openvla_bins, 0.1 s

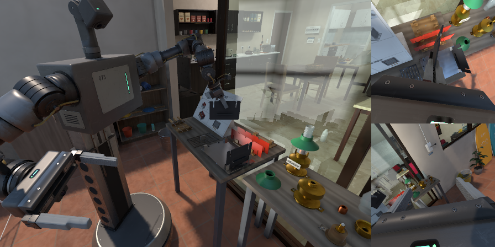R -161 120 317, 99 13 4, -5 63 -78, 110. L 227 -101 961, 53 78 34, -10 46 -88, 3. Base. Camera 634, -4 -89 -45

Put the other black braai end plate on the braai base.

128 128 128 128 128 128 255 124 135 130 127 114 123 0 128 128 128
